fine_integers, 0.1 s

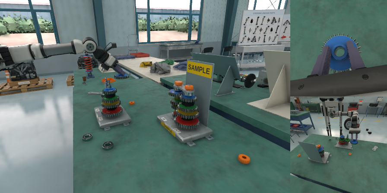R 830 273 203, 71 -4 -71, -4 -100 1, 33. Base. Camera 383 -542 389, 56 75 -35, 79 -61 -3
83038,27291,20305,28780,-479,11909,3276,0,0,0

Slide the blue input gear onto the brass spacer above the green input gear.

78765,25714,24099,28577,-963,11961,18,-16,-6,0
